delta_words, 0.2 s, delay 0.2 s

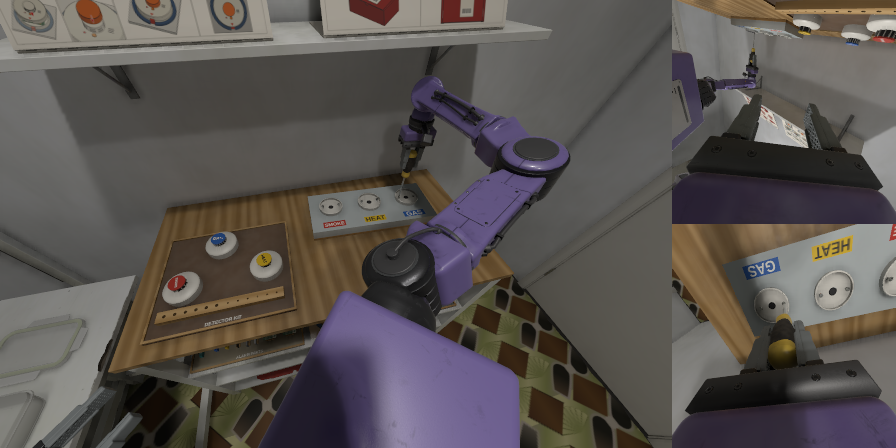R 246 436 649, 0 100 0, -99 0 -14, 30. L -344 452 10, 46 6 89, -89 1 46, 60. Base. Head -62 49. Camera 646, 0 76 66, 100 0 0

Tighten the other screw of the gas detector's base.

R left 1 down 5 tipnear 1 cw 21 close 10 L right 0 B500500500
